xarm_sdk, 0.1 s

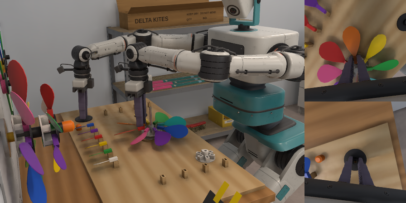R 637 -304 31, 7 -3 -100, -46 -89 -1, 18. L 484 -33 63, 0 0 -100, -73 -69 0, 13. Base. Camera 884 1029 533, -37 -87 -33, -91 40 -4
right.set_servo_cartesian([637.3, -303.5, 30.6, -179.6, -4.2, -27.2])
right.set_gripper_position(118)
left.set_servo_cartesian([483.6, -32.7, 62.8, 179.8, -0.2, -46.7])
left.set_gripper_position(84)
base.move(0.0, 0.0, 0.0)

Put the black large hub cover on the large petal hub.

right.set_servo_cartesian([636.3, -302.4, 48.6, -179.6, -4.2, -27.2])
right.set_gripper_position(77)
left.set_servo_cartesian([483.5, -32.7, 81.8, 179.8, -0.2, -46.7])
